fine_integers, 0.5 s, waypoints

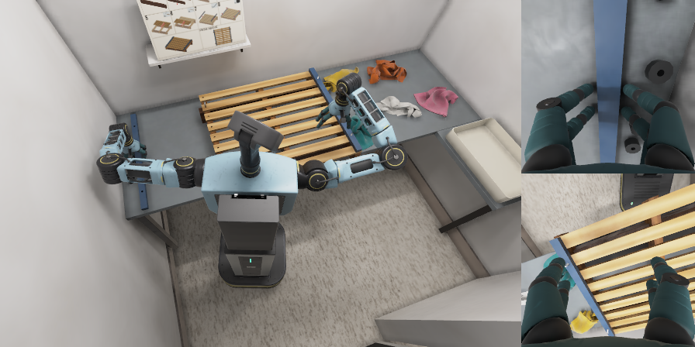R 363 -349 316, 0 0 -100, 0 100 0, 112, tips 19 -66 131, 19 66 131, -19 66 131, -19 -66 131. L 345 610 20, 0 0 -100, -32 95 0, 39, tips 19 28 131, 19 -27 131, -19 -27 131, -19 28 131. Base. Camera -395 -27 1245, 47 -1 -88, 2 -100 2
36253,-34853,31550,1,31384,14,11170,1858,-6586,13115,1857,6572,13120,-1857,6572,13121,-1857,-6570,13121,34511,61033,2023,5064,-30955,23,3896,1851,2768,13054,1857,-2747,13101,-1857,-2733,13088,-1857,2762,13086,0,0,0

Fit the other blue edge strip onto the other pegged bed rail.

36229,-34854,31557,2,31392,26,11170,1858,-6583,13117,1857,6567,13123,-1857,6567,13122,-1857,-6567,13123,34482,60996,1946,5070,-30962,4,2407,1851,2200,13087,1857,-2124,13095,-1857,-2171,13082,-1857,2273,13086,-1,2,3
